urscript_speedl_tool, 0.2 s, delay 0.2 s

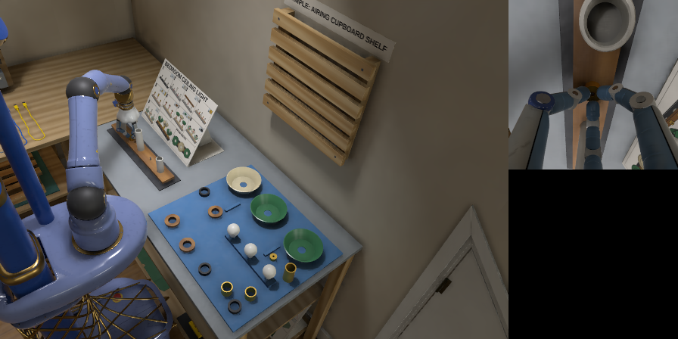R -437 1144 1331, 1 100 0, 96 -1 28, 11, tips 0 -13 145, 12 7 145, -12 6 145. Base. Camera 1200, 6 70 71, 100 -8 0

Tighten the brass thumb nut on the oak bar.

speedl(in_tool([0.000, 0.003, 0.001, 0.01, -0.01, 1.44]), a=5)
rq_move(255)
set_thumb([0.000, 0.008, -0.005])
set_index([-0.010, -0.005, -0.008])
set_middle([0.010, -0.007, -0.005])
set_base([0.000, 0.000, 0.00])
